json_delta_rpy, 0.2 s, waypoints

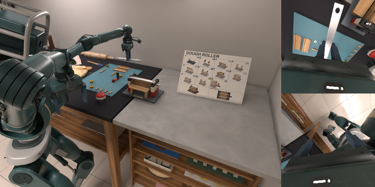R 199 -120 1133, 0 -1 -100, -84 -54 1, 110. L 539 499 1082, 1 0 -100, -49 -87 0, 19. Base. Camera 345 -790 1573, 19 83 -52, 98 -22 0

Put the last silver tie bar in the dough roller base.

{"right": {"position": {"x": -0.3, "y": -0.1, "z": 0.0}, "rotation": {"roll": 0.2, "pitch": 0.1, "yaw": 0.0}}, "left": {"position": {"x": -0.2, "y": -0.1, "z": 0.5}, "grip": 0.00}, "base": {"forward": 7.3, "left": -26.2, "turn_left": -4.9}}
